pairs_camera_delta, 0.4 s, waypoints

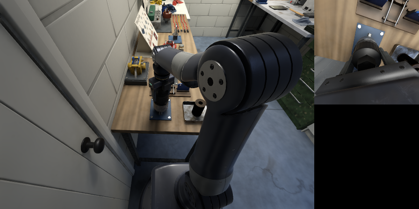R 21 -45 648, 0 62 78, 85 -41 32, 71. Base. Camera 597, 0 -62 -78

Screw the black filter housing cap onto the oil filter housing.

position x=+1 y=+1 z=+2 rotation rx=-0.5 ry=+0.2 rz=+0.2 grip=+15 | base forward=+0 left=+0 turn_left=+0.0
